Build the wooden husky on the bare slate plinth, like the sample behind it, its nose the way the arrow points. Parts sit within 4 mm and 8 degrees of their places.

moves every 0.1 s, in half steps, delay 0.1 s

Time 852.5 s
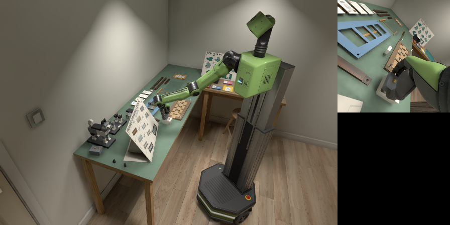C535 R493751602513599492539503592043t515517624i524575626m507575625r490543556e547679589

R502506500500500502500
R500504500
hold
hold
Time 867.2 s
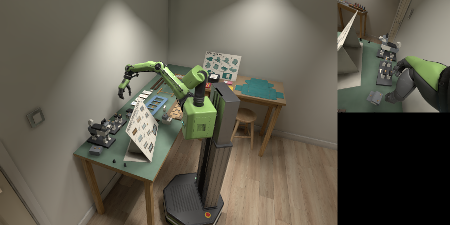C535 R411715617513599489435500424060t515509625i524584626m507584625r490540566e483653617

R499522498e499528498
R499514498e500516500
hold
R502502499
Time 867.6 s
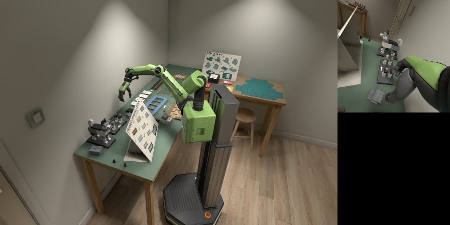C535 R411720617513599489435500424060t515509625i524584626m507584625r490540566e483659616

hold
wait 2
R500504500
R500516500e500514500
R500530500e500530500
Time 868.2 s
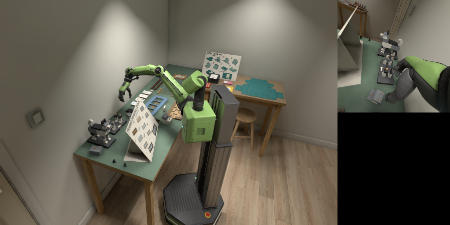C535 R411720617513599489435500424060t515509625i524584626m507584625r490540566e483660616

R500544500e500542500
R500552500e501546502
R500552500e501546502
R500546500e500544500
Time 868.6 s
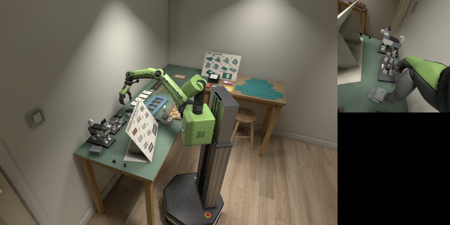C535 R411731617513599489435500424060t515509625i524584626m507584625r490540566e483670617

R499542498e500542500
R499542498e500542500
R500542500e500542500
R500540500e500542500
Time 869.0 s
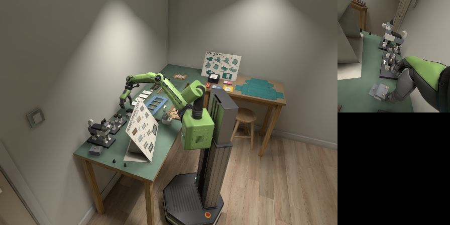C535 R411739617513599490435500424060t515509625i524584626m507584625r490540566e483677617

R500540500e500542500
R500536500e500540500
R500524500e501532497
hold
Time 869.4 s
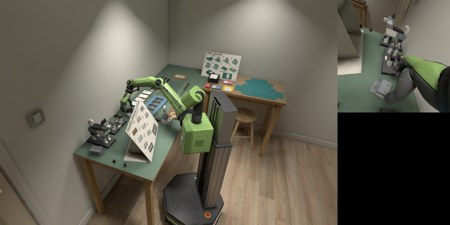C535 R411747617513599489435500424060t515509625i524584626m507584625r490540566e483686617

hold
hold
hold
hold
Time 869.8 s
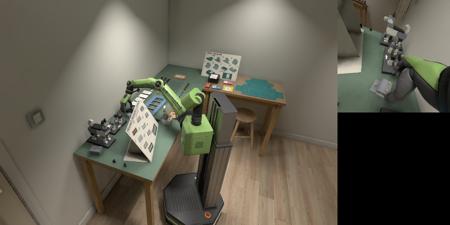C535 R411748617513599489435500424060t515509625i524584626m507584625r490540566e483688616

R503520498
R509540495497498499500
R509554495
R506552494500500500500e503516510
